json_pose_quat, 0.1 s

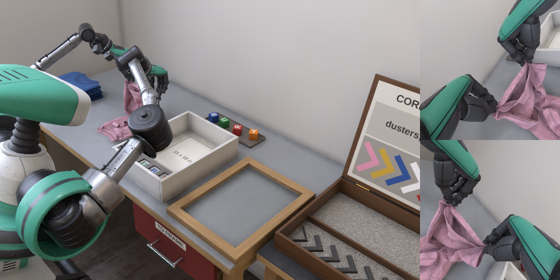R 650 183 148, 12 6 -99, 93 34 13, 0, tips 13 41 125, 22 51 126, 2 49 126, -13 47 121, -28 49 109. L 653 319 151, 13 -6 -99, -88 45 -14, 0, tips 14 -42 124, 21 -52 126, 5 -51 124, -12 -47 122, -27 -49 110. Base. Camera -164 -936 873, 58 59 -56, 72 -69 2
{"right": {"position": [0.650, 0.183, 0.148], "rotation": [0.033, 0.571, 0.818, 0.059], "gripper": 0.000, "thumb": [0.013, 0.041, 0.125], "index": [0.022, 0.051, 0.126], "middle": [0.002, 0.049, 0.126], "ring": [-0.013, 0.047, 0.121], "little": [-0.028, 0.049, 0.109]}, "left": {"position": [0.653, 0.319, 0.151], "rotation": [0.039, -0.523, 0.849, -0.060], "gripper": 0.000, "thumb": [0.014, -0.042, 0.124], "index": [0.021, -0.052, 0.126], "middle": [0.005, -0.051, 0.124], "ring": [-0.012, -0.047, 0.122], "little": [-0.027, -0.049, 0.110]}, "base": [0.000, 0.000, 0.000]}

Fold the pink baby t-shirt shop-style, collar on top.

{"right": {"position": [0.650, 0.184, 0.151], "rotation": [0.034, 0.571, 0.818, 0.061], "thumb": [0.020, 0.082, 0.101], "index": [0.018, 0.027, 0.114], "middle": [0.006, 0.037, 0.120]}, "left": {"position": [0.654, 0.319, 0.154], "rotation": [0.040, -0.523, 0.849, -0.062], "thumb": [0.020, -0.081, 0.102], "index": [0.018, -0.027, 0.114], "middle": [0.005, -0.042, 0.120], "ring": [-0.012, -0.048, 0.122]}}
